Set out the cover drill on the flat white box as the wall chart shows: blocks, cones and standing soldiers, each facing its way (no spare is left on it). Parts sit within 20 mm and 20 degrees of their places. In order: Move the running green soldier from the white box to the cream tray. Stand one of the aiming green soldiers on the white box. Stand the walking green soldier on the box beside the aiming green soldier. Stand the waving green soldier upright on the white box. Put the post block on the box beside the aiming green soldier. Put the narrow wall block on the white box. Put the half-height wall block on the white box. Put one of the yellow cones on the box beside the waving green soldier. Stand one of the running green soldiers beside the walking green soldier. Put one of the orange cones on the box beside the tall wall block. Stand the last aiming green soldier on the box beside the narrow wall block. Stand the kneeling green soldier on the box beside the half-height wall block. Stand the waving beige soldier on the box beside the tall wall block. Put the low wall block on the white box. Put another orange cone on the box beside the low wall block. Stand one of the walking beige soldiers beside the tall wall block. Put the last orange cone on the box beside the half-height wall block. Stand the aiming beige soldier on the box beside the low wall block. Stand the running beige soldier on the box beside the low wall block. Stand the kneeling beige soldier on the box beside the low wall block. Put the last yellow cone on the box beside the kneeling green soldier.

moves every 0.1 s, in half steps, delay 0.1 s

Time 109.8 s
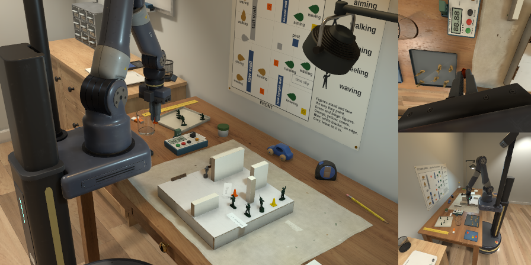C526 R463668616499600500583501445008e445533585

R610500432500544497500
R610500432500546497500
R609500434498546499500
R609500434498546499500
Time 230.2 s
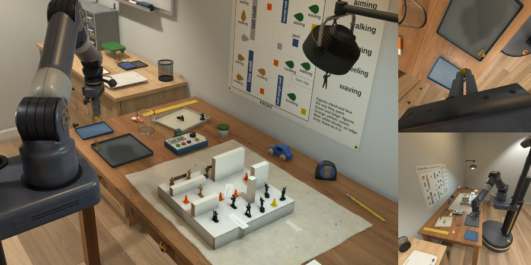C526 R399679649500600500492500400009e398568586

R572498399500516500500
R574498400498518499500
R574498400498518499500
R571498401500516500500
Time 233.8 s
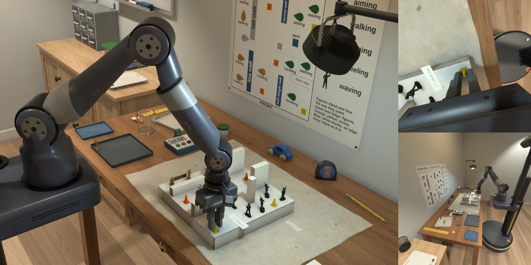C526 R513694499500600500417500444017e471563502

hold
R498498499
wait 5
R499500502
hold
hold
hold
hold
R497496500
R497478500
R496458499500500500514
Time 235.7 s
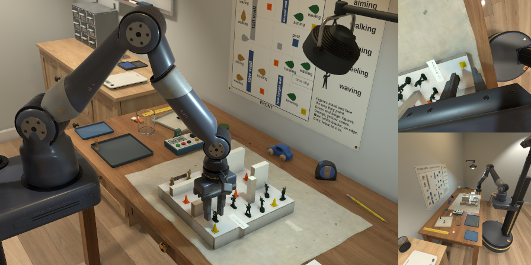C526 R511684500500600500417500444038e465555503

R484448501
R484448501500502500517
R483448503
R484448501500500500517
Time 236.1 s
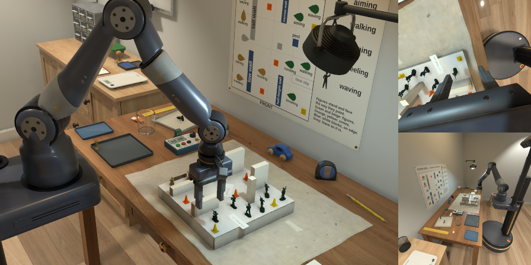C526 R508673500500600500417500444065e457547504

R484448501
R484450501500500500512
R487458500
R490468500
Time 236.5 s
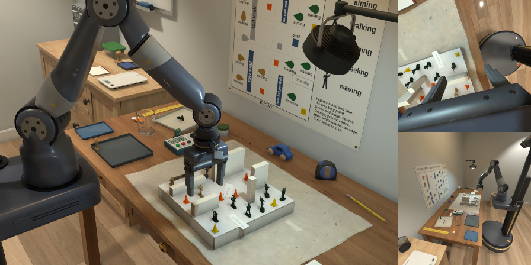C526 R504661500501600500417501444090e448541505

R493482500
hold
hold
hold
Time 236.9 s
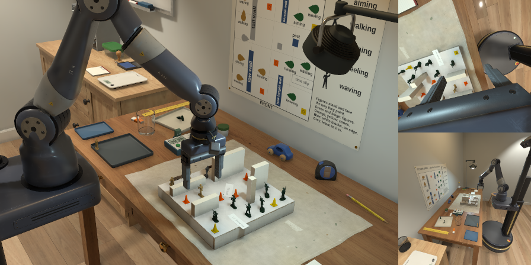C526 R503657500500600500417501444090e444538505

hold
hold
hold
hold
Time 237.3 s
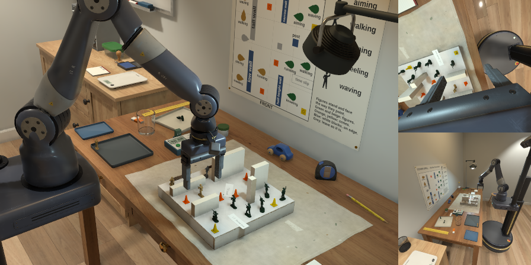C526 R503657500500600500417500444090e444538505

hold
hold
hold
hold
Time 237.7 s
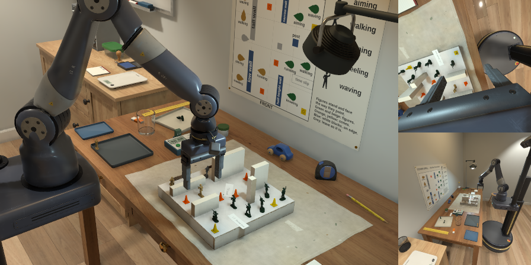C526 R503657500500600500417500444090e444538505

done
